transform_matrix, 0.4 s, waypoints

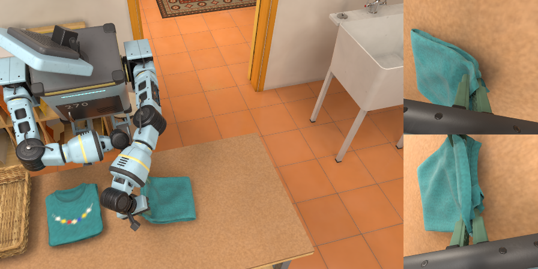R 479 177 849, 49 33 -81, -9 -90 -43, 8. L 622 157 849, -16 43 -89, -9 -90 -42, 7. Base. Camera 1325 189 2048, -64 17 -75, 25 97 0
right matrix: 0.868 -0.086 0.489 0.479 -0.278 -0.900 0.335 0.177 0.412 -0.426 -0.805 0.849; gripper: 0.008
left matrix: 0.983 -0.089 -0.158 0.622 -0.012 -0.903 0.429 0.157 -0.181 -0.420 -0.889 0.849; gripper: 0.007
base: 0.000 0.000 0.000

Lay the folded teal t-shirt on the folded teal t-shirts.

right matrix: 0.884 -0.005 0.467 0.476 -0.099 -0.979 0.176 0.165 0.457 -0.201 -0.866 0.984; gripper: 0.004
left matrix: 0.977 -0.012 -0.214 0.621 0.031 -0.980 0.195 0.156 -0.212 -0.197 -0.957 0.986
